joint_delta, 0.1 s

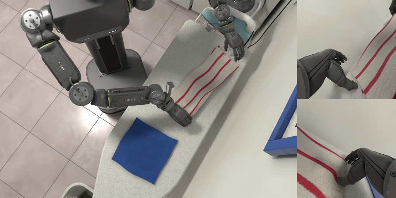R joints 68 -9 -92 69 24 -47 72, 530 253 902, 15 28 -95, 83 48 28, 52, tips 13 7 104, 18 72 106, 4 71 105, -11 72 102, -23 74 92. L joints 83 125 -114 114 -38 -1 120, 326 563 938, 41 7 -91, -89 -16 -42, 70, tips 12 2 104, 18 -80 105, 3 -81 105, -11 -81 102, -23 -80 90. Torso joints 735. Camera 693 37 2003, -25 8 -96, 31 95 -1

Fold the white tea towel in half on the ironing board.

R507496501496522492487510t499490499i499500500m500500500r500500500l500499500 L475495497526509452501501t500500500i500500500m500500500r500500500l500499499
